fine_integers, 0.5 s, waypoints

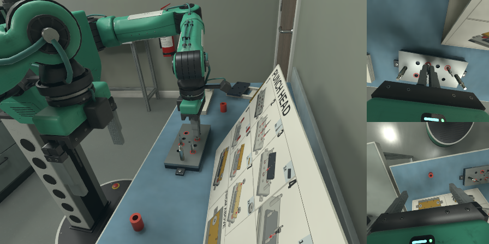R 467 -351 213, 0 0 -100, 0 100 0, 110. L 550 -39 55, -1 0 -100, -1 -100 0, 6. Base. Camera 708 -582 454, -29 79 -54, 96 26 -13
46704,-35063,21296,74,-31380,-55,11000,55040,-3868,5508,-31411,142,155,637,0,0,0

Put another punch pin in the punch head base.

46716,-35067,21283,73,-31382,-55,11000,55042,-3818,4730,-31414,140,138,37,1,2,1
